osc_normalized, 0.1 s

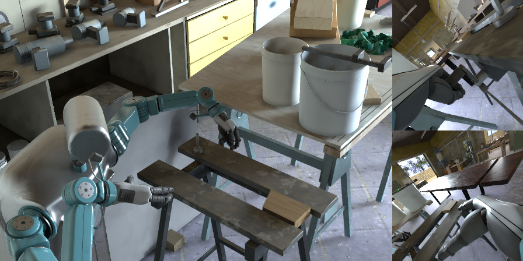R 470 -46 1009, -4 90 -43, 99 -2 -15, 96, tips 15 -12 123, 21 106 124, 4 106 125. L 508 583 745, 27 -13 -95, -84 46 -30, 0, tips 14 -48 122, 22 -50 125, 5 -50 125. Camera 1028 -1085 1899, -32 79 -52, 94 35 -4

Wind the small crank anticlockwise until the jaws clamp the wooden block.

[0.000, 0.000, 0.000, 0.000, 0.000, 0.000, -1.00, 0.000, 0.000, 0.000, 0.000, 0.000, 0.000, 0.000, 0.000, 0.000, -0.058, 0.025, -0.080, 0.022, 0.029, -0.005, 1.00, 0.000, 0.000, 0.000, 0.000, 0.000, 0.000, 0.000, 0.000, 0.000]
